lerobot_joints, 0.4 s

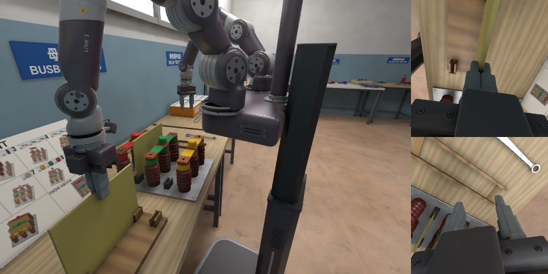R joints 3 39 10 103 0 28 27, 466 -210 1081, 1 0 -100, -51 -86 -1, 47. L joints 60 35 15 115 -1 15 45, 230 485 1052, 0 0 -100, 97 25 0, 5. Torso joints 898. Base. Camera -165 682 1351, 45 -80 -39, -87 -50 1
{"right_j1.pos": 3.3, "right_j2.pos": 38.6, "right_j3.pos": 9.9, "right_j4.pos": 102.5, "right_j5.pos": 0.3, "right_j6.pos": 28.3, "right_j7.pos": 27.4, "right_grip.pos": 51, "left_j1.pos": 60.2, "left_j2.pos": 34.9, "left_j3.pos": 14.6, "left_j4.pos": 115.3, "left_j5.pos": -0.9, "left_j6.pos": 15.1, "left_j7.pos": 45.0, "left_grip.pos": 6, "t1.pos": 898.5, "forward.pos": 0.0, "left.pos": 0.0, "turn_left.pos": 0.0}

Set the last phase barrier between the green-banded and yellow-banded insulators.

{"right_j1.pos": 3.4, "right_j2.pos": 38.7, "right_j3.pos": 9.9, "right_j4.pos": 102.5, "right_j5.pos": 0.3, "right_j6.pos": 28.3, "right_j7.pos": 27.2, "right_grip.pos": 51, "left_j1.pos": 57.7, "left_j2.pos": 26.8, "left_j3.pos": 13.2, "left_j4.pos": 120.4, "left_j5.pos": -1.1, "left_j6.pos": 19.4, "left_j7.pos": 47.6, "left_grip.pos": 1, "t1.pos": 898.8, "forward.pos": 0.0, "left.pos": 0.0, "turn_left.pos": 0.0}
